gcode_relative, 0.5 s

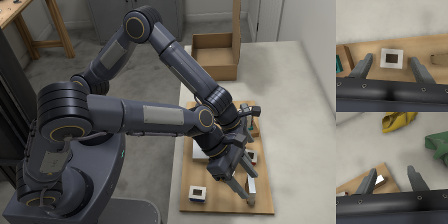R 607 -138 163, 60 -25 -76, -38 -92 0, 60. L 627 60 65, 47 -7 -88, -14 -99 0, 76. Camera 534 -593 850, -18 71 -68, 98 14 -11

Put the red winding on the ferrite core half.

T1 G91 G1 X0.0 Y0.1 Z0.0
T2 G91 G1 X5.8 Y-1.4 Z-32.4 A0.0 B0.0 C0.0 S72.0
